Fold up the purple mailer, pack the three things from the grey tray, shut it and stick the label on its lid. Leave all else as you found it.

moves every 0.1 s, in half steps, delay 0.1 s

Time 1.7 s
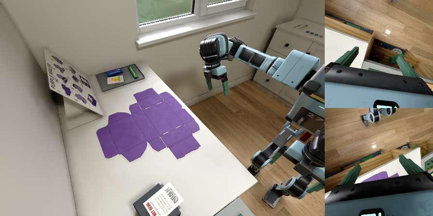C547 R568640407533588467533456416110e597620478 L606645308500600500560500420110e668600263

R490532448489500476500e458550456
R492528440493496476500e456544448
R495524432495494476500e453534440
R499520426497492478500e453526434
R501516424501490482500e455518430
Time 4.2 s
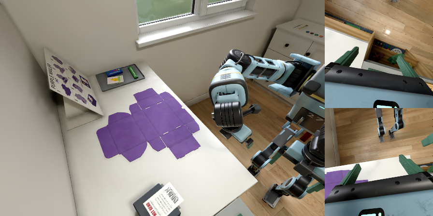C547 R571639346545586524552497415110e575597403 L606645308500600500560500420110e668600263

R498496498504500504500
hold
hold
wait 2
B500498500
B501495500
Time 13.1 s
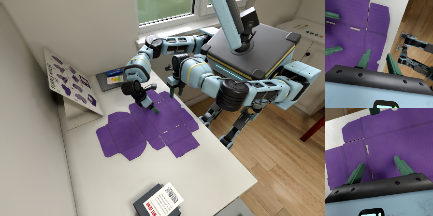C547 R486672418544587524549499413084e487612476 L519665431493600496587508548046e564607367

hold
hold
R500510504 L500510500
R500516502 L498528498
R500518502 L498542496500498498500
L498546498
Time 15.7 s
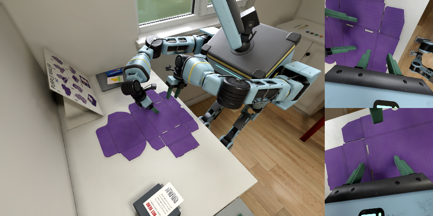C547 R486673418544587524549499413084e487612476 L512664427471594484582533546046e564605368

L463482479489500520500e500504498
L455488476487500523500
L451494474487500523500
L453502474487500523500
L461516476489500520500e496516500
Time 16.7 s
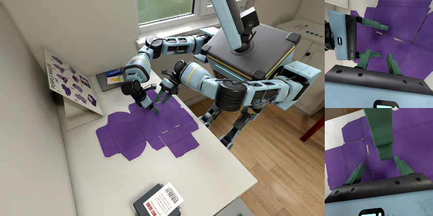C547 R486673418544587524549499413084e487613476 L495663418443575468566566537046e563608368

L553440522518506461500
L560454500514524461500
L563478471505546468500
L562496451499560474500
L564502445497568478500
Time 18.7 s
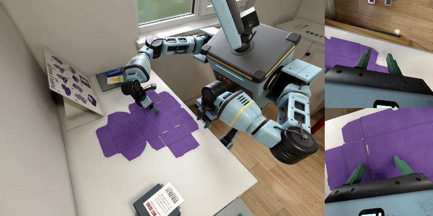C547 R486673418544587524549499413084e487613476 L548666382497600506549507413046e602620321

hold
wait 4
L498480498e500484500
L496460502500498500500e498468502
L487452517500484500500
L475456535500468500500
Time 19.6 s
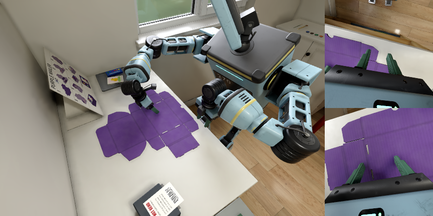C547 R486673418544587524549499413084e487613476 L548662382497600506549507413046e601617321

L464474556500448500500
L455488572500434500500
L451496580500428502500
L449496580500426502500
L451498578502426502500e437474569
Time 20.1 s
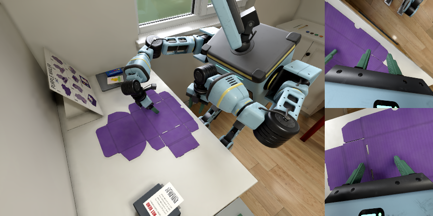C547 R486673418544587524549499413084e488612476 L538655400494600503588507453046e583609337

L451498578502426502500
L451496580500426502500
L451496578500426502500
L453498576500430502500
L459502568502436502500
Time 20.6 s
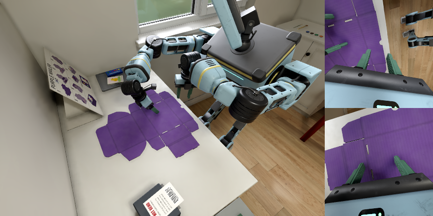C547 R486673418544587524549499413084e488612475 L525654421493600498598508520046e568604359

L470524549502452502500
L481546527500472502500
L491548512500488500500
L496534502
L498518500
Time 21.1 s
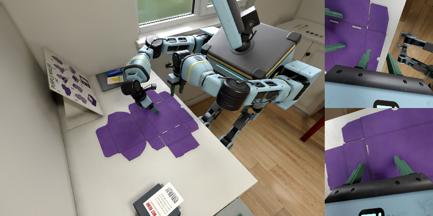C547 R486673418544587524549499413084e488612475 L520662431494600496587508549046e564607367

hold
L498502500
hold
L498504498
L494518498
L490534498
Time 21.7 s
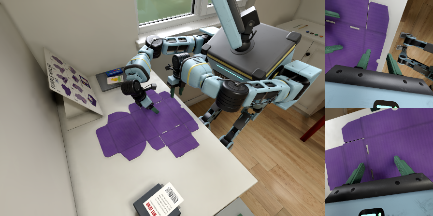C547 R486673418544587524549499413084e488612476 L519664431493600496587508549046e563609367

L492544500
L496546500
L498538500
L498528500
L498516498
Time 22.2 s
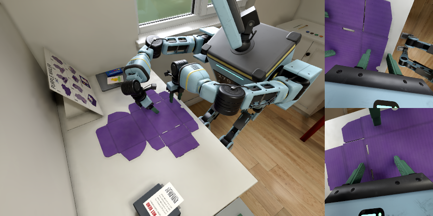C547 R486673418544587524549499413084e488612476 L518674431493600496587508548046e563614367

hold
L498508498500498500500
hold
hold
L490506494
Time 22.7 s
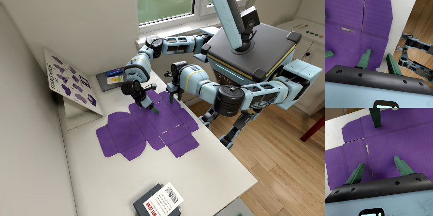C547 R486673418544587524549499413084e488612476 L518675431494600497587507549046e563614367

L482506489
L475506485
L477504487
L484494491498500506500
L486482493494500510500e502476500
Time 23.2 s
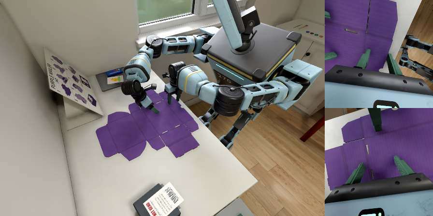C547 R486673418544587523549499413084e488612476 L516674430494600497587507548048e563614367

L486470491491498516500e504462500
L484464491487498525500
L479460487485498529500
L475460485485498527500e506474498
L480468489487500523500e500494502
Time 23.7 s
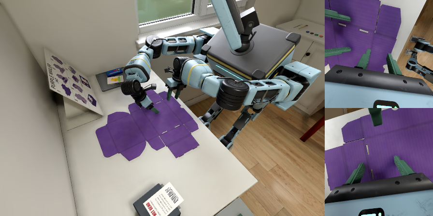C547 R486673418544587524549499413084e487613476 L513666428477597487584526548046e564606368

L475472487487500523500e502496498
L469476483487500521500e500496502
L461480480489500520500e500496502
L455486474487500523500e498508500
L453494472487500523500
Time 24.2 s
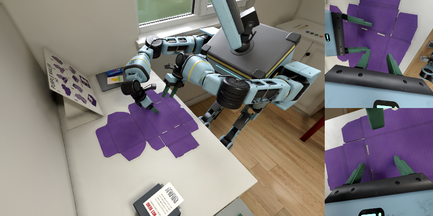C547 R486673418544587523549499413084e487612476 L505660424458588477576547544046e564605368

L455504474487500523500
L459514478487500521500e496514502
Re500506500 L467522483491500518500e496522500
L477524487494500512500e498518498
L498502498498500504500
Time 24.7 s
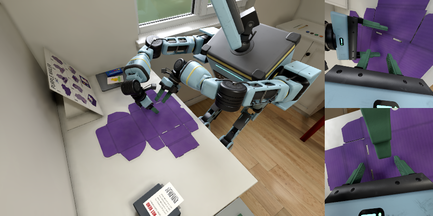C547 R486673418544587524549499413084e487612476 L494663418443575468565566538046e563609368

L518476511504500492500
L539450520513502475500
L553442522519506463500
L560454500512524461500
L563478473505546468500
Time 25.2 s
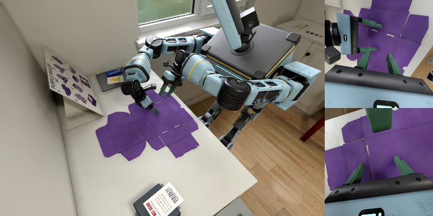C547 R486673418544587523549499413084e487613476 L505652421459589479581546537046e565604364

L564496453499560474500
L566504445497568478500
L568506441495572480500
L570506439493572480500
L570506439493572478500
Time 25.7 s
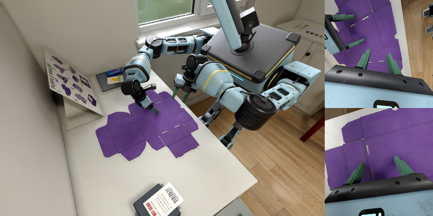C547 R486673418544587523549499413084e487613476 L523651406470595498593529479046e579607341

L570506439495572478500
L570506439495570478500
L569508437495570480500
L567512437493568480500
L562522441495562482500
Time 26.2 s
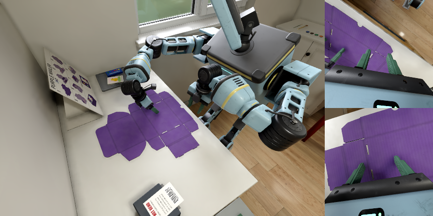C547 R486673418544587524549499413084e487613476 L542653390489599506565512425046e595612326

L540548454497542486500
L519568467498520492500
L505560482
L502538490
L500520496
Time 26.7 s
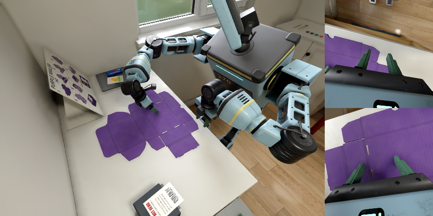C547 R486673418544587524549499413084e487613476 L548666382496600506549507413046e601621321

L498506498
hold
hold
L498480500e500482500
L496460502e494472504
L489452518500486500500e481468513
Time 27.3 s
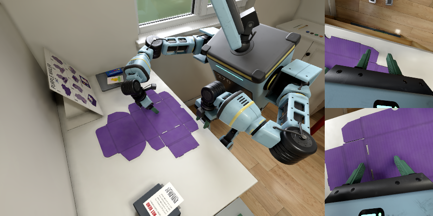C547 R486673418544587524549499413084e487613476 L548665382496600506550507413046e601620321

L477458535500468500500e463466526
L464472556500448500500
L457488572500434500500
L451494580500428500500
L451496580500426502500
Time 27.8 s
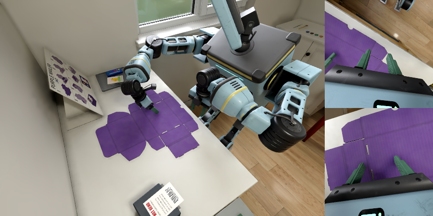C547 R486673418544587524549499413084e487612476 L541656394494600504576507436046e590612330

L451496582502426502500
L451496580502426502500
L451496580500426502500e445474582
L453496578500428502500e451476584
L455496576502430502500e457482584
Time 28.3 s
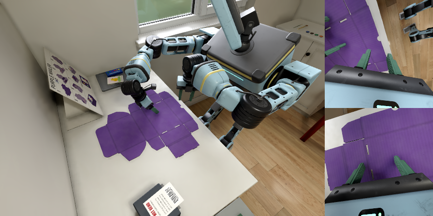C547 R486673418544587524549499413084e487612476 L528655416493600499600507500046e572606350

L459502570502436502500
L470524549500454500500
L481546529500472500500
L490548510
L496536502500496502500
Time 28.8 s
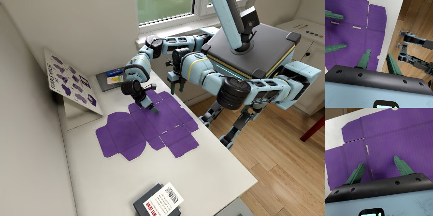C547 R486673418544587523549499413084e488612475 L520659431494600496588507547046e564606368

L498518500
L498506500
hold
hold
L494516496502500500500
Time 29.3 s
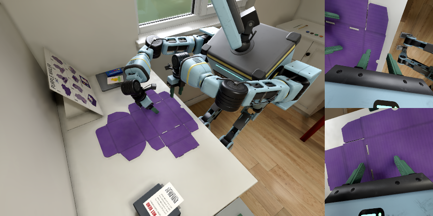C547 R486673418544587524549499413084e488612476 L519664432493600496587508549046e563608368

L490532494
L492544496
L496546500
L498540500
L498528500
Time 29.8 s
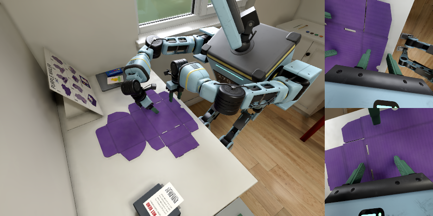C547 R486673418544587524549499413084e488612476 L518673431493600496587508549046e563613368

L498514500
hold
hold
L490506494
L482504489
L477504487
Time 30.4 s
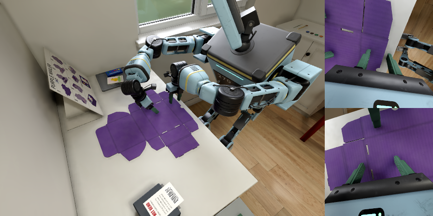C547 R486673418543587523549499413084e488612476 L517675431494600497587507548046e563615368

L482502489
L486492493498498504500
L486480493494498510500
L486468493491498518500
L484464491487498525500
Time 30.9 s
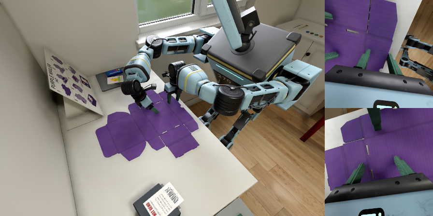C547 R486673418543587523549499413084e488612476 L515672430491599495587510548048e563612368

L479462487485498527500
L473462485485500527500e504470502
L469464481485500527500e502492498
L467472479487498525500e500502498
L467476483489500522500e500498500
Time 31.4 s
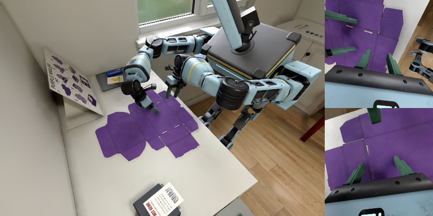C547 R486673418544587523548499412084e487612476 L510663427470594483582534546046e563607368

L461478480487500523500e500490504
L457486476487500523500e500500500
L453494474487500523500e500506498
L455504474487500523500
Re500506500 L459512478487500521500e496514502
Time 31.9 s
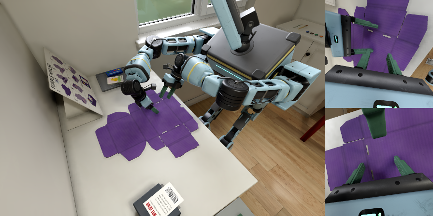C547 R486673418544587523548499412084e487613476 L499659421451583473572556541046e563607368

L467522481491500516500e496520502
L477524487494500512500e496518502
L498504498498500504500
L520478511504500494500
L539450520513500477500
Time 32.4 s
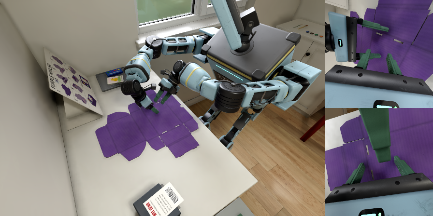C547 R486673418544587523548499412084e487613476 L495662418443576468566565538046e563609368

L553440522519506463500
L560454500512526461500
L563478473505546468500
L564496453499560474500
L566504443497568478500
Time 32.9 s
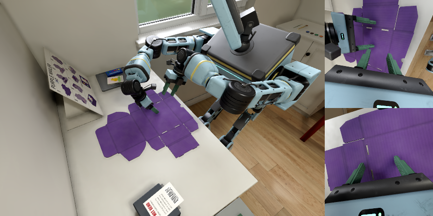C547 R486673418544587523548499412084e487613476 L508651419461591484586542528046e567605360

L568506441495570478500
L570506439493572478500
L570504441495572480500
L570506439495572480500
L571506437495572478500
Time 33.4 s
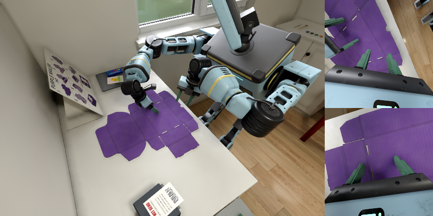C547 R486673418544587523548499412084e487613476 L528651402475597502589524461046e585610334

L571506437493572478500
L568512439495568480500
L560524442495560482500
L540548454495542486500
L521566469498520492500
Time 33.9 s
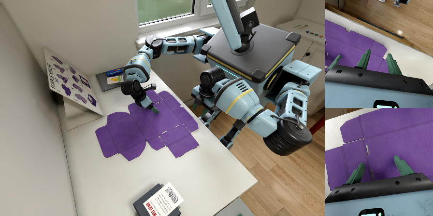C547 R486673418544587523548499412084e487613476 L544654387493599507557510418046e597614324

L507560482500508496500
L500538488500502500500
L498518494
hold
hold
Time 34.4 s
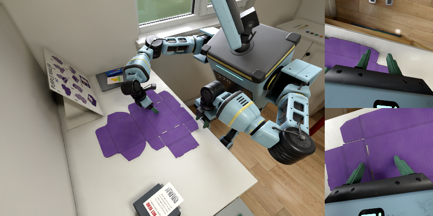C547 R486673418544587523548499412084e487613476 L547666382496600507549508413046e601621322

hold
L498482500
L496462502500498500500
L489452516500484500500e481466513
L477456535500468500500e465460523
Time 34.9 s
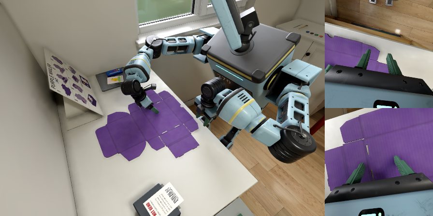C547 R486673418544587523548499412084e487613476 L546659384496600506553507416046e599617323

L464472558500448500500
L455488574500434500500
L449496580500428500500
L449496580500426502500
L451496580500424502500
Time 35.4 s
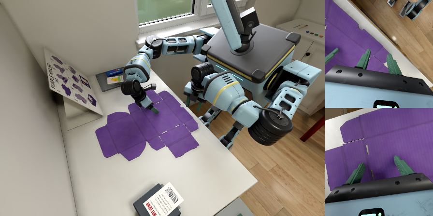C547 R486673418544587523548499412084e487613476 L535655403494600502591507459046e582610337

L451496580502424502500
L451496578502426502500e449474578
L453498578500428502500
L455496576500430502500
L459504568500436502500
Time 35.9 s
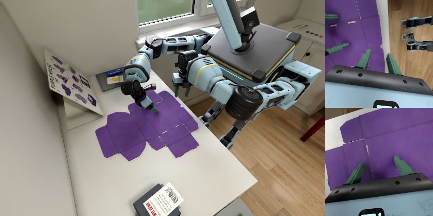C547 R486673418544587523548499412084e487612476 L523654424493600497596507526046e567605360

L468524549500452502500
L481544529502472502500
L490546510502488500500
L496536502
L498520500
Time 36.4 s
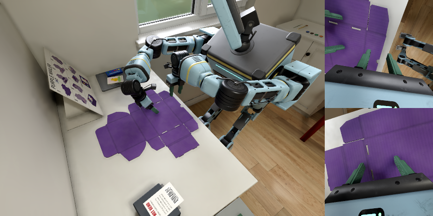C547 R486673418544587523548499412084e487612476 L518663432494600496587507550046e563609368

hold
hold
L496518498
L494534496500500502500
L496544496
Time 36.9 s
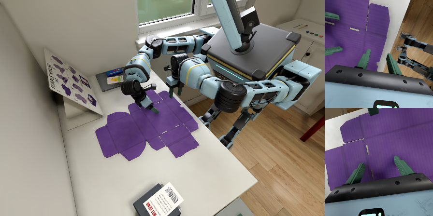C547 R486673418544587523548499412084e487612476 L518666432494600496587508549046e563610368

L498544498
L498538500
L498526500
L500514498
hold
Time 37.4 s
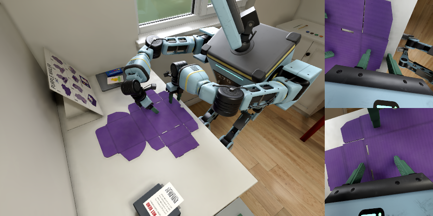C547 R486673418544587523548499412084e487612476 L517675431493600496587508549046e562615368

hold
L498500498492500510500
L496496496489500518500
L490496492491500516500
L482500489494500510500
L480502489494500508500
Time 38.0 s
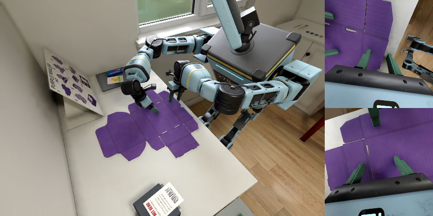C547 R486673418543587523548499412084e487612476 L516674431483598491585520549046e563612368

L484502491494500506500
L488502492496500506500
hold
hold
hold
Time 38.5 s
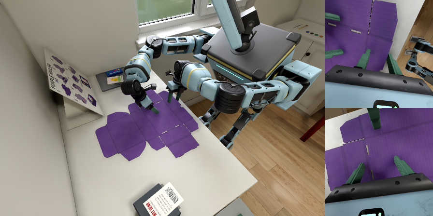C547 R486673418543587523548499412084e488612476 L515673430480597489585523548047e563611368

Le500514496
Le498530496
Le500534494
L490498492494498510500
L488490492489498518500
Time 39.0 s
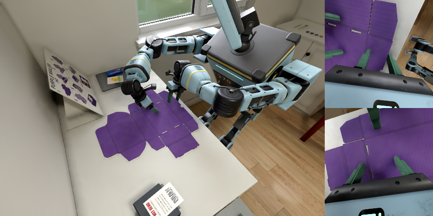C547 R486673418543587523548499412084e487612476 L515673430478597488584525548048e562616368

L486480493485498527500
L484474491483498531500
L480472489483500531500e500484504
L477470485485500527500e498504504
L475468483489498520500e500506498
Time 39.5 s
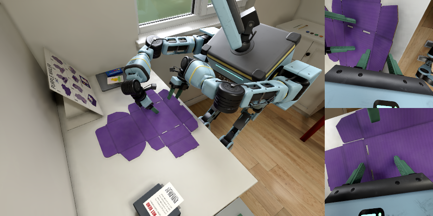C547 R486673418543587523548499412084e487613476 L513667429457587476576549543047e562613369

L471468483492498512500
L465470479
L459472476498500504500
L453478472
L449486468498500504500
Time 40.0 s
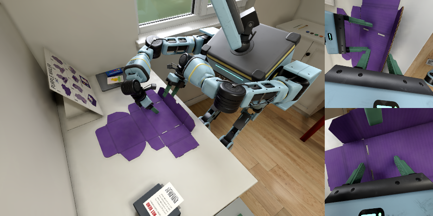C547 R486673418543587523548499412084e487613476 L505659424453584473573554542047e563610368

L449498470494500510500
L455510472491498516500
L461520476489500518500
L467526481491500516500
L486514491
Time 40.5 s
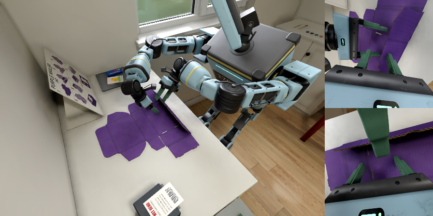C547 R486673418543587523548499412084e487613476 L495661418444577469567564538046e563611368

L508490504500500498500
L531464515509500484500
L547442524519502467500
L556446510516516461500
L561468483507538466500
